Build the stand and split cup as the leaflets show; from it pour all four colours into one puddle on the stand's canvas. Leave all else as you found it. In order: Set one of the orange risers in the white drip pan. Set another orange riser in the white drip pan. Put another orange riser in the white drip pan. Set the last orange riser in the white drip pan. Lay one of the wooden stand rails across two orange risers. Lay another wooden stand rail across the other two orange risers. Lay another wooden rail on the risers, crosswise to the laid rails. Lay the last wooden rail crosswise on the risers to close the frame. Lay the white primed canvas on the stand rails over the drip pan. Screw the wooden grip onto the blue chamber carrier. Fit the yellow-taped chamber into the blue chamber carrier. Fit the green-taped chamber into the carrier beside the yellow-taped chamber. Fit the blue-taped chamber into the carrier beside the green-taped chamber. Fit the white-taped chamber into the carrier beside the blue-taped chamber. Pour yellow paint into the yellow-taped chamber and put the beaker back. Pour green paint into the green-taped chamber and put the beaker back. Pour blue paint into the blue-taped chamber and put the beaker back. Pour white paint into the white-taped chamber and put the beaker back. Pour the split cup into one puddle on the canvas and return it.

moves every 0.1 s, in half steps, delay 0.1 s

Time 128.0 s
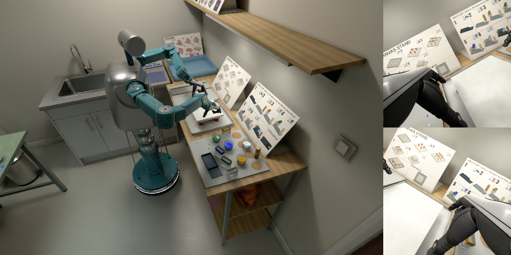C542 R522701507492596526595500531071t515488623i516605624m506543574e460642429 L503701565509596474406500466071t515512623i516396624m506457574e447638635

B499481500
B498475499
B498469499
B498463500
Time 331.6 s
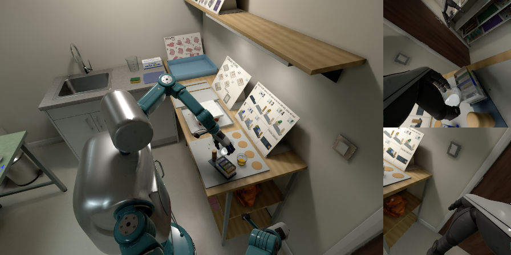C542 R561701320492596526596500529071t515488623i516605624m506543574e497642243 L531701426509599512420500560048t515486624i521423625m504423625e458627481

L514488511481500514500
L514490511481500514500
L514490511479500514500
L514490511479500514500
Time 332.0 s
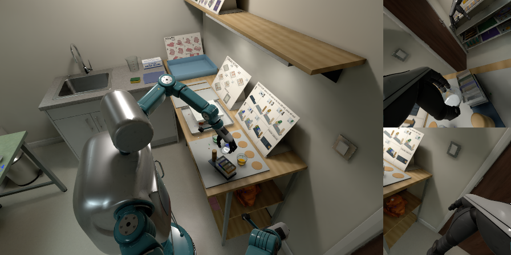C542 R561701320492596526596500529071t515488623i516605624m506543574e497642243 L533699427499600498420500560048t515486624i521423625m504423625e458630482

L514490511481500514500
L514490511481500514500
L514490511480500516500
L514490511481500514500
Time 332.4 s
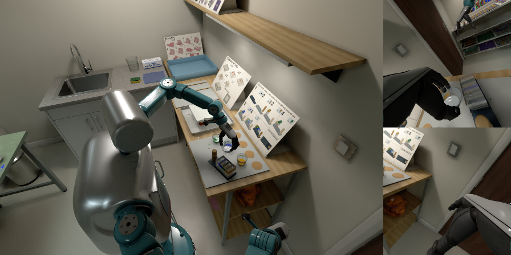C542 R561701320492596526596500529071t515488623i516605624m506543574e497642243 L536696429488598484420500560048t515486624i521423625m504423625e460636482

L514492511481498512500
L518494514483494511500
L523498519486488509500
L531502527489478506500
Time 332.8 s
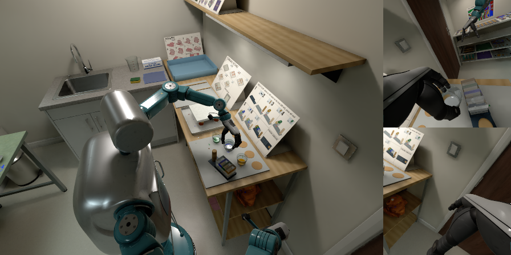C542 R561701320492596526596500529071t515488623i516605624m506543574e497642243 L539694431480594471418501558048t515486624i521423625m504423625e463640480

L540506533491468504500
L547506538491462502500
L549508539492460500500e509500496
L549510539492460500500
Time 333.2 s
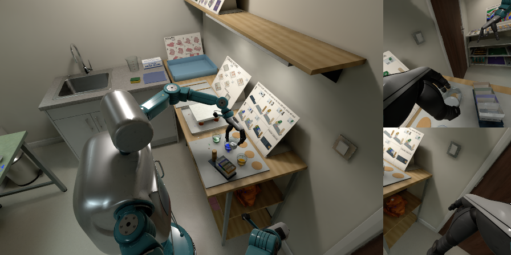C542 R561701320492596526596500529071t515488623i516605624m506543574e497642243 L548696438485591460407502538048t515486624i521423625m504423625e464642480

L549508539494460501500
L547508538494460501500
L547508538492460500500
L547510538492460500500
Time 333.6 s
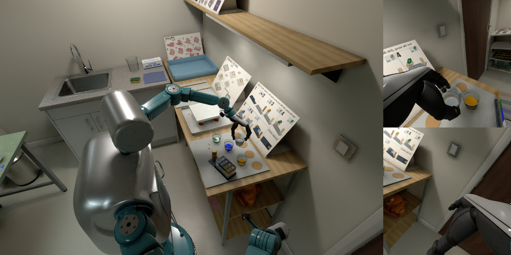C542 R561701320492596526596500529071t515488623i516605624m506543574e497643243 L558697445497588453401502510048t515486624i521423625m504423625e466642478

L547512538493460503500
L544518534494464501500
L537530528494470501500
L523554519496480499500e522526484
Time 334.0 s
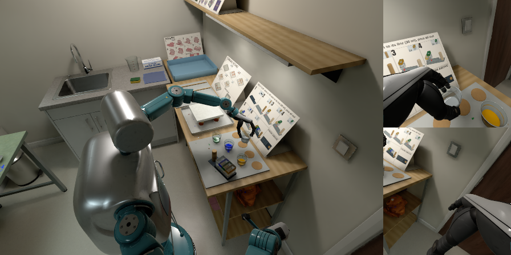C542 R561701320492596526596500529071t515488623i516605624m506543574e497643243 L568700453509585449401501483048t515486624i521423625m504423625e470645475

L511572508500492500500
L502566500
L500550498
L500532500
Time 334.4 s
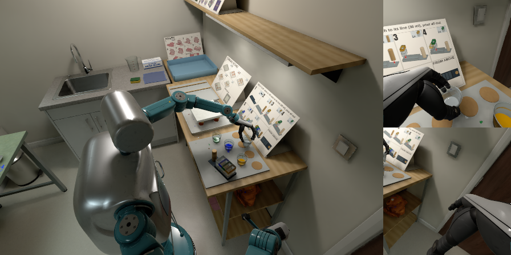C542 R561701320492596526596500529071t515488623i516605624m506543574e497643243 L571713454512585449403500477048t515486624i521423625m504423625e473652472

L500522500
L500512500
hold
hold
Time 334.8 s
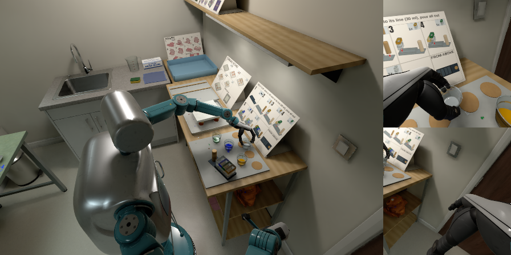C542 R561701320492596526596500529071t515488623i516605624m506543574e497643243 L571717454512585449403500477048t515486624i521423625m504423625e473654471

hold
Lt500489499i500507499m500504499
Lt500497500i500502500m500501500
Lt500501500i500499500m500499500
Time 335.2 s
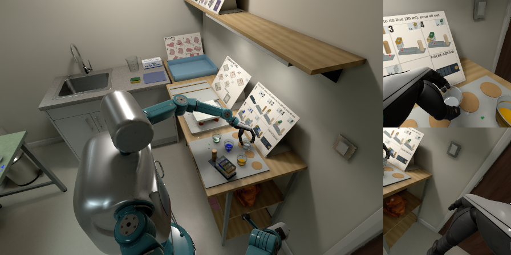C542 R561701320492596526596500529071t515488623i516605624m506543574e497643243 L571717454512585449403500477048t515486624i521423625m504423625e473654471

Lt500501500i500498500m500498500
Lt500501500i500498500m500498500
Lt500502500i500498500m500498500
Lt500506500i500493500m500493500
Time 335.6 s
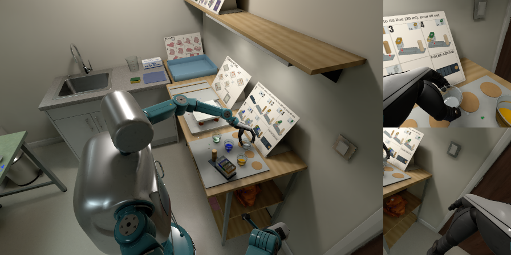C542 R561701320492596526596500529071t515488623i516605624m506543574e497643243 L571717454512585449403500477054t515489624i521420625m504420625e473654471

Lt500508500i500491500m500491500
Lt500505500i500493500m500493500
hold
hold
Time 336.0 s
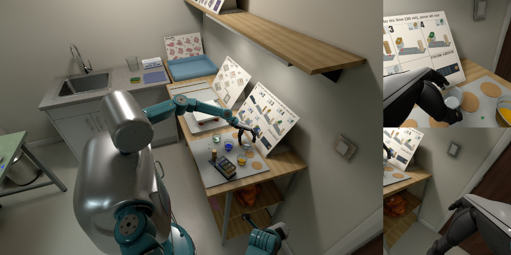C542 R561701320492596526596500529071t515488623i516605624m506543574e497643243 L571717454512585449403500477068t515495624i521412625m504412625e473654471

hold
hold
L500484500
L500464500
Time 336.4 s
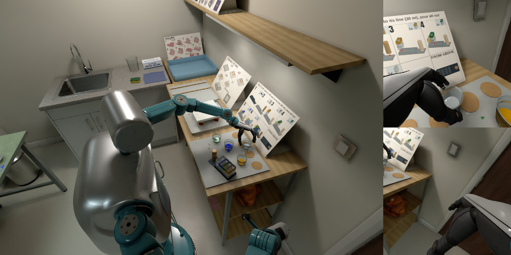C542 R561701320492596526596500529071t515488623i516605624m506543574e497643243 L571717454512585449403500477069t515495624i521411625m504412625e473654471

L500444500
L498436498
L500438500
L500448500e499462504
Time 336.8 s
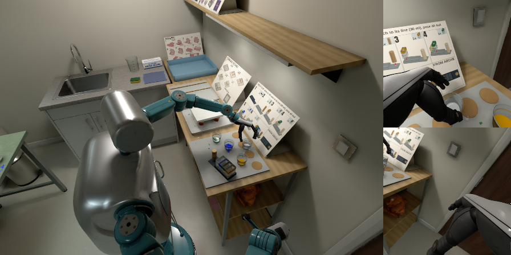C542 R561701320492596526596500529071t515488623i516605624m506543574e497643243 L571706454512585449403501477069t515495624i521411625m504412625e471646474

L500470500
hold
hold
hold
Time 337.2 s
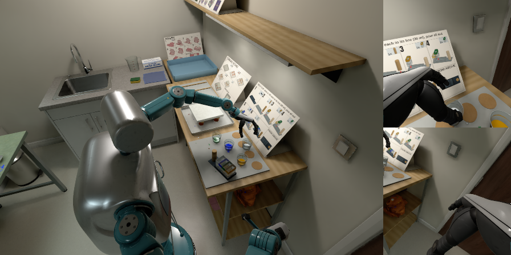C542 R561701320492596526596500529071t515488623i516605624m506543574e497643243 L571700454512585449403500477069t515495624i521411625m504412625e471643474

Lt505498501i500497500m500499500
Lt530482500i501484497m500489501
Lt552457488i503464488m500471499
Lt551434469i504455477m500448486
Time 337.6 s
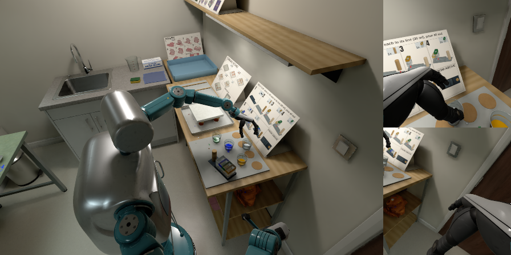C542 R561701320492596526596500529071t515488623i516605624m506543574e497642243 L571700454512585449403500477069t532487626i522402624m504405626e471643474

Lt521424455i504464477m500452481
Lt492439460i503480484m500470483
Lt481463475i502491491
Lt486485490i500500499
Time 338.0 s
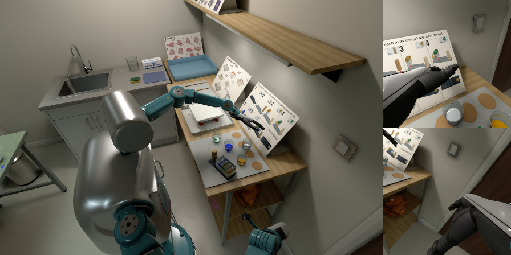C542 R561701320492596526596500529071t515488623i516605624m506543574e497642243 L571700454512585449403500477035t567405580i526359600m504353609e471643474

Lt495497499i499517510m500509506
Lt502503503i497541514m501533513
Lt502504504i497551506m501553508
Lt506505503i498542496m501549498
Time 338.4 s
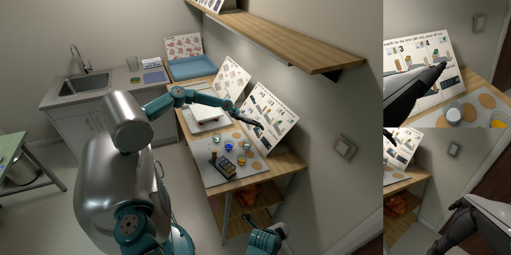C542 R561701320492596526596500529071t515488623i516605624m506543574e497642243 L571700454512585449403500477004t559399576i525387612m505374619e471643474

Lt505504501i499521494
Li500509496m500511496
Lt502502501i500503498m500505497
hold
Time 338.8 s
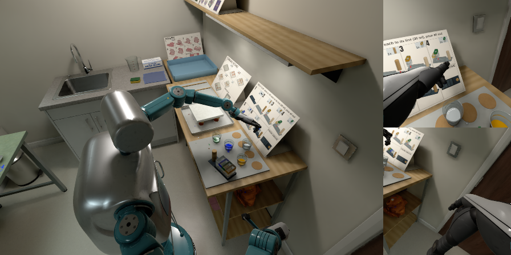C542 R561701320492596526596500529071t515488623i516605624m506543574e497642243 L571700454512585449403500477000t564403578i523418606m505413614e471643474

L493498496496500499500
L478494489488502500500
L459490481480504498500
L442490474472506498500
